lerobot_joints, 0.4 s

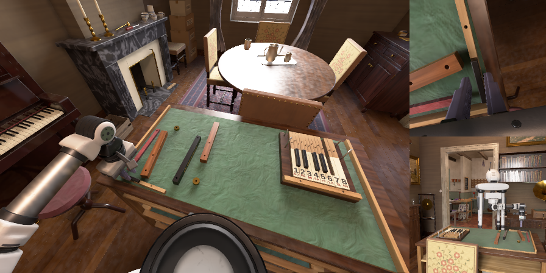R joints -106 87 82 126 87 98 91, 521 266 83, 0 0 -100, -94 35 0, 19. Torso joints 624. Base. Head -1 47. Camera 249 -1 574, 68 -1 -74, -2 -100 0
{"j1.pos": -106.1, "j2.pos": 87.4, "j3.pos": 81.6, "j4.pos": 126.1, "j5.pos": 87.0, "j6.pos": 98.1, "j7.pos": 90.7, "grip.pos": 18, "t1.pos": 623.5, "forward.pos": 0.0, "left.pos": 0.0, "turn_left.pos": 0.0, "pan.pos": -1.0, "tilt.pos": 47.5}

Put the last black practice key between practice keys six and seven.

{"j1.pos": -106.4, "j2.pos": 88.6, "j3.pos": 87.1, "j4.pos": 125.8, "j5.pos": 89.3, "j6.pos": 93.0, "j7.pos": 91.4, "grip.pos": 18, "t1.pos": 623.4, "forward.pos": 0.0, "left.pos": 0.0, "turn_left.pos": 0.0, "pan.pos": -0.9, "tilt.pos": 47.4}
